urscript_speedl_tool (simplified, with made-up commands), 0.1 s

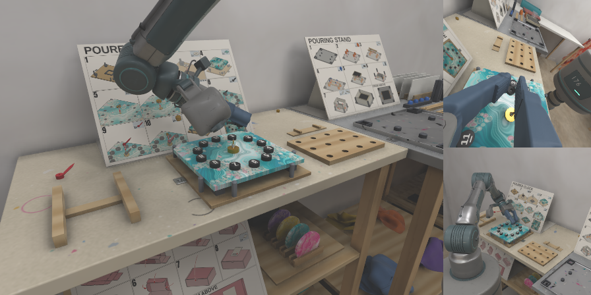R 46 185 599, 83 49 28, 39 -14 -91, 13. Base. Camera 280, -1 39 92, 100 2 0

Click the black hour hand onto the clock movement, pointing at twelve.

speedl(in_tool([-0.053, 0.075, -0.058, -0.41, -0.03, 0.27]), a=5)
rq_move(255)
set_base([0.000, 0.000, 0.00])
